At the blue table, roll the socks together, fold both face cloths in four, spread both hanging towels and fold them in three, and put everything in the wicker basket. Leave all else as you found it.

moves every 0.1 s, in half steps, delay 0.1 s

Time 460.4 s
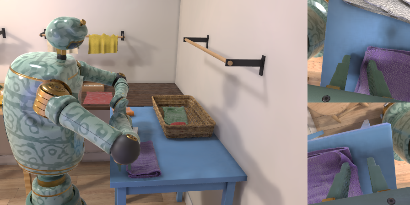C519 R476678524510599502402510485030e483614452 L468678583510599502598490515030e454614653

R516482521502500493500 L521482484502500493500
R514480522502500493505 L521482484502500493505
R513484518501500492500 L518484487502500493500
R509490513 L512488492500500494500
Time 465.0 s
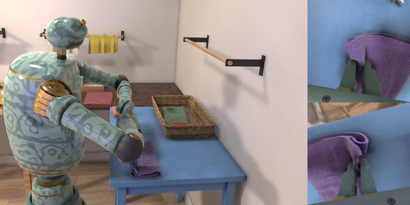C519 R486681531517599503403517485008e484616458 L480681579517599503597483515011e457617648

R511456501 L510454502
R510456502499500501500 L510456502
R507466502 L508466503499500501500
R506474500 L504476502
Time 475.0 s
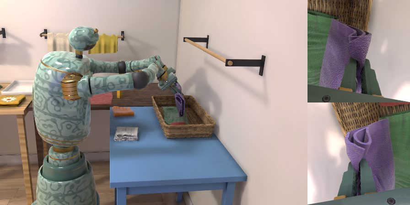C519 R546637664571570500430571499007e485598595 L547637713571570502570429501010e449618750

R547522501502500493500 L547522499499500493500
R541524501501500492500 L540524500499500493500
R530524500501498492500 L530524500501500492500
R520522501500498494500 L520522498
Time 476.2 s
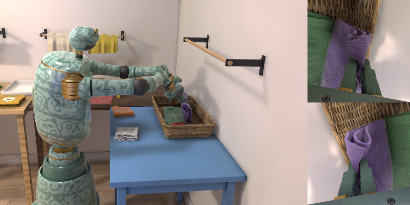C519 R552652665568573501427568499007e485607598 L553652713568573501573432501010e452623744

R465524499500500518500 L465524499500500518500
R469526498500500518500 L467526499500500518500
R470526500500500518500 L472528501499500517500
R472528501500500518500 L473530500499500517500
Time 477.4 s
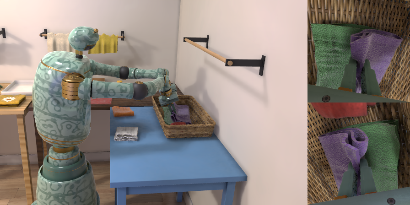C519 R537669665536593500407536499007e485612599 L538669713536593501593464501010e453624743

R480522499500500518500 L482520500499500517500
R482522500500500518500 L483518499499500517500
R484518500499500517500 L483518499500500518500
R487512501500500516500 L487512501500500516500
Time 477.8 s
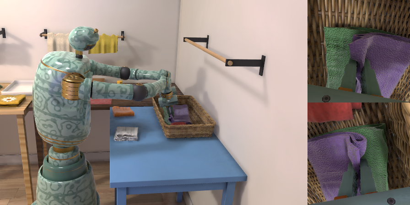C519 R533673664523597500403523499007e484615601 L534673713523597500597477501010e454624741

R490506501501500510500 L492506499501500510500
hold
hold
R499498499
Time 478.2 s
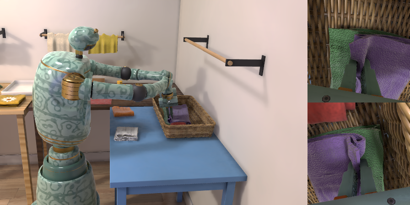C519 R532675664518598500402518499007e483616603 L533675713517598500598483501010e456624738

hold
R499498499500500500505 L497500500500500500510
R497498500500500503500
R494498500500500503509 L494498500500500503500
R492498499500500503500 L492496499501500504497
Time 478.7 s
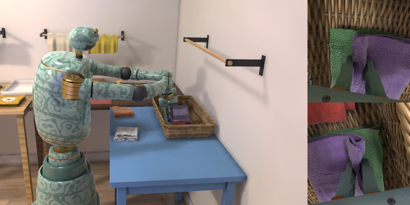C519 R531675664517599500401517499019e483615603 L533675713517599500599483501020e456624738

R490498498500500503509 L489494499500500503509
R489496499500500503500 L487494501500500503500
R489496499498500504500 L487494501498500504500
R487494501500500506500 L487494501500500506500
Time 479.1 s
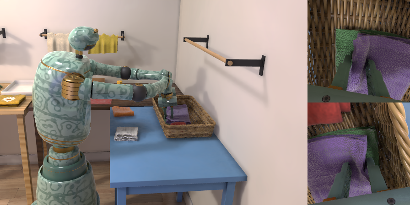C519 R529674664514599500401514499028e483615603 L530674713514599500599486501029e455624739

R487494501501500507500 L486494499500500506500
R486492499501500507500 L486492499501500507500
R486490499500500506500 L487490498501500507500
R489488499500500506500 L490488498500500506500
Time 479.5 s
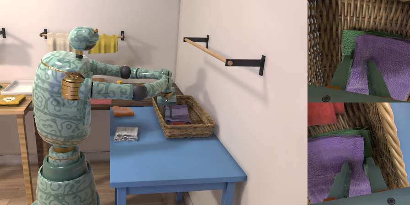C519 R527673664510600500400510499028e483615602 L528673713510600500600490501029e455623740

R493484498 L492484499501500504500
R497478500 L496478501
R500468500 L500470500499500499500
R500460500 L501460499
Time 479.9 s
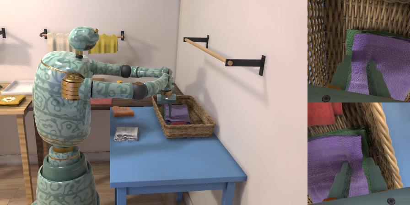C519 R526670664508600500400508499028e484613602 L527669713507600501600493501029e456621739

R500454500500498497500 L503454500500500497500
R501454499 L501454499
R501460499500500497500 L501458499500500497500
R500470500 L500470500
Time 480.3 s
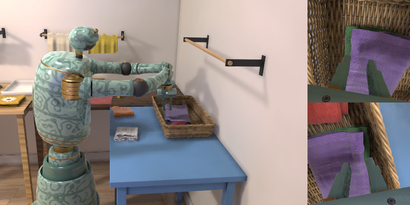C519 R527660664510600500400510498028e484607602 L528659713510600500600490501029e456615740

R500480500 L501480501
R500490500
hold
hold
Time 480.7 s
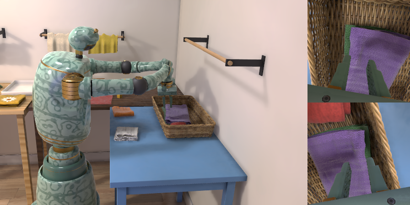C519 R527657664510600500401510498028e484606602 L528657713510600500599490501029e457614740

R492494497499498499505 L489492499501498499504
R484486491499496499510 L477486499501494499509
R471478480501496499500 L462478496500494500500
R463474474500496500504e509478450 L452474494500494500513
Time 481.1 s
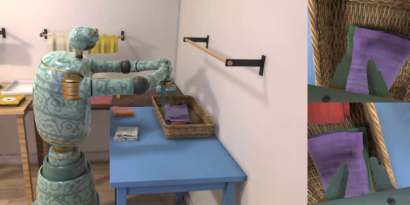C519 R524655662511599500401511496038e485605597 L524655712510599501599489504036e454613744

R458476468500496500500e507476448 L445476492500494500500
R454482466500496500500 L441484494499494501500
R450492462500496503500 L435492493499492501500
R446502454500496503500 L430502493499492501500
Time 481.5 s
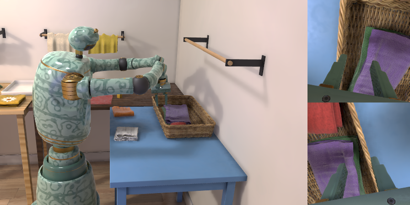C519 R516651656512599501401512494042e486601589 L514651711511599501599489508042e450611750

R441510443499496501500 L421508490500492500500
R433514434499496501500 L413512489501494501500
R428516428499496501500 L406516487500494503500
R427518423499496501500 L406518487499492501500
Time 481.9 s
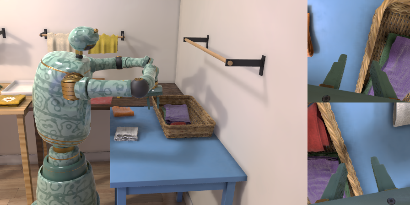C519 R504653644511599501401511491042e486601574 L497653709511599502598488513042e443610758

R430520423500496503500 L406522487499492501500
R432520426500496503500 L410520489500494503500
R439520434499496501500 L420518491500494503500
R448518444499496501500 L431516492500492503500
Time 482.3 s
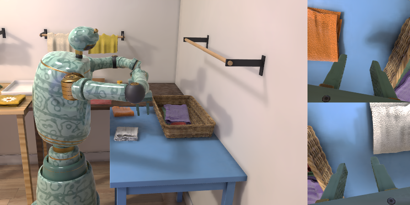C519 R490657629511599502401511488042e483602557 L479657706511599502598489518042e434610765

R461512459499496501500 L449512494500492503500
R475508472499496501500 L469508495499494501500
R488504487 L485502498500496500500
hold
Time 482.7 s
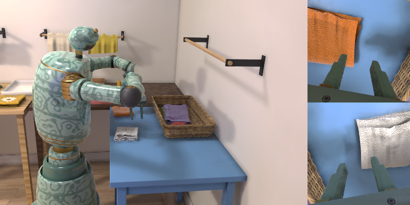C519 R482660621511599501402511485042e479603548 L469660705511599503597489524042e430610768

hold
L500500500
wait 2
R499500499
L500502500
R500500500e496504498 Le496496498
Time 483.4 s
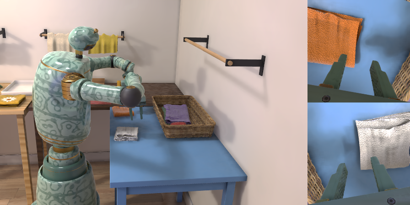C519 R482660621511599501402511485042e479603548 L469660705510599503597489524042e431610768

R500500500e493500498 Le495492497
Re490496498 Le492490497
R497502500e489494499 Le490490495
Re486490499 Le488486495
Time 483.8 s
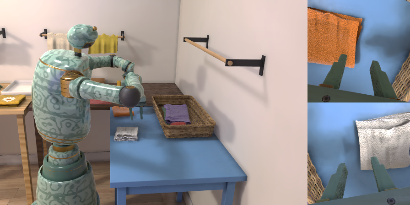C519 R482660621510599501402510485042e478603548 L469660705510599503597489524042e430609767

Re486488499 L499500499e488484495
Re486488499 Le486484493
Re484486500 Le486482493
R500500500e484484500 Le486480493
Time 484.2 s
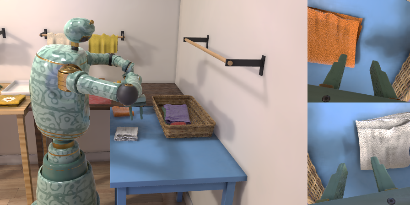C519 R482660621510599501402510485042e474600548 L469660705510599503597489524042e426605765

Re484484500 Le488480492
Re484486500 Le488482492
Re484484500 L500498500e488480492
R500498500e484484500 Le488480492
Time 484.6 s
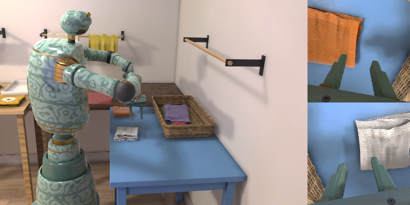C519 R482660621510599501402510484042e471596549 L469660705510599503597489524042e424600763

Re487484501 Le489482494
Re490486501 L499498499e492484494
Re490490501 Le493488495
L500496500
